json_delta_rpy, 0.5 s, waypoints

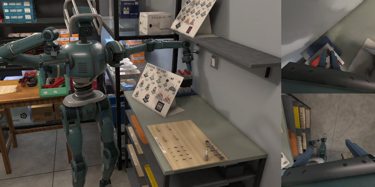R 360 -298 418, 0 0 -100, 0 -100 0, 110. L 182 828 205, 28 6 -96, 30 -95 2, 12. Base. Camera 1558 -638 842, -75 53 -40, 58 82 1

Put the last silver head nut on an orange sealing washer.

{"right": {"position": {"x": -0.2, "y": 0.1, "z": 0.0}}, "left": {"position": {"x": -1.1, "y": 1.7, "z": 2.0}, "rotation": {"roll": 0.7, "pitch": 0.2, "yaw": 0.5}, "grip": 0.25}, "base": {"forward": 0.1, "left": 0.0, "turn_left": 0.0}}
